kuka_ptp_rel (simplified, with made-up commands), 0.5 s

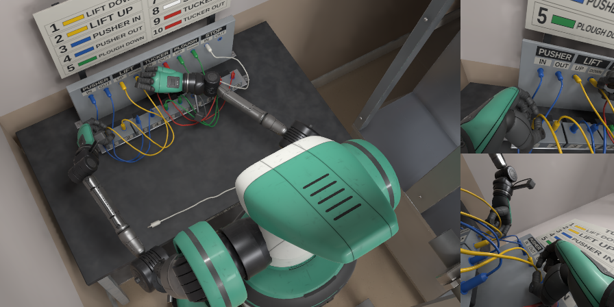R joints 43 3 -33 51 122 -37 -128, 652 78 148, 67 56 -49, -4 69 73, 0, tips 18 35 106, 19 58 108, 6 43 74, -10 40 66, -21 39 59. L joints 19 15 5 84 49 -56 18, 595 220 84, 20 -72 -67, -96 -27 0, 0, tips 18 -36 107, 19 -57 108, 7 -44 74, -10 -40 66, -22 -39 59. Torso joints 359. Base. Camera -141 326 1492, 31 -26 -91, -51 -86 7

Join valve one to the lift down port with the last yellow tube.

R: PTP_REL {A1 2.80, A2 -2.24, A3 1.51, A4 -6.23, A5 0.71, A6 -2.18, A7 -2.66}
R: GRIP(0.2)
R: SET_thumb({thumb_x -0.6, thumb_y 4.7, thumb_z -0.2})
R: SET_index({index_x 1.2, index_y -7.0, index_z -0.8})
L: PTP_REL {A1 0.23, A2 -0.24, A3 -0.15, A4 -2.27, A5 0.74, A6 1.32, A7 -1.73}
L: SET_thumb({thumb_x 0.3, thumb_y -3.8, thumb_z 0.1})
L: SET_index({index_x 0.9, index_y 7.2, index_z -0.9})
